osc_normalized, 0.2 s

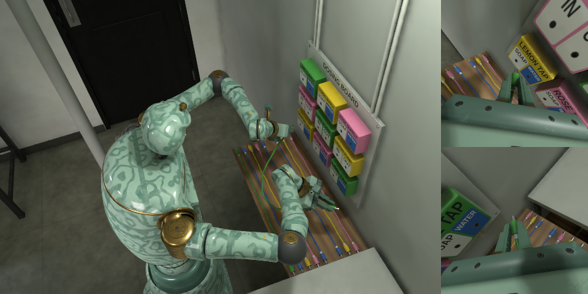R 593 -186 207, 67 -37 -65, -58 -80 -15, 14. L 579 157 263, 70 34 -63, 62 -73 29, 14. Camera 156 -826 1423, 9 65 -76, 96 -27 -11

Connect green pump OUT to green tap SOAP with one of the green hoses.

[-0.012, 0.123, 0.046, 0.032, -0.022, 0.214, 0.99, 0.000, -0.197, 0.120, -0.057, -0.049, -0.214, 1.00]
